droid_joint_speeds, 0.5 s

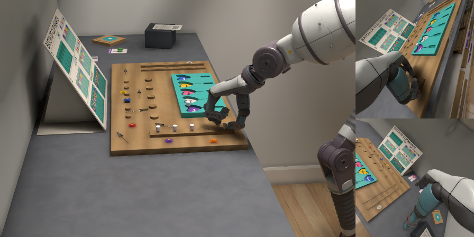R joints 26 143 -35 123 -22 7 153, 537 -547 283, 0 0 -100, 100 0 0, 119, tips 21 -14 152, 30 130 154, 6 130 155. L joints 128 44 -130 101 89 -16 -8, 747 133 35, 15 1 -99, -46 88 -6, 10, tips 24 -37 133, 26 -80 135, 9 -54 93. Torso joints 442. Camera 1542 1374 696, -43 -81 -40, -88 47 0

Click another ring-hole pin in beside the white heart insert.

[0.00, 0.00, 0.00, 0.00, 0.00, 0.00, 0.00, 0.00, 0.000, 0.000, 0.000, 0.000, 0.000, 0.000, 0.000, 0.000, 0.000, 0.00, 0.00, 0.00, 0.00, 0.00, 0.00, 0.00, 1.00, 0.000, -0.014, 0.000, 0.002, 0.016, 0.002, 0.000, 0.000, 0.000, 0.000]
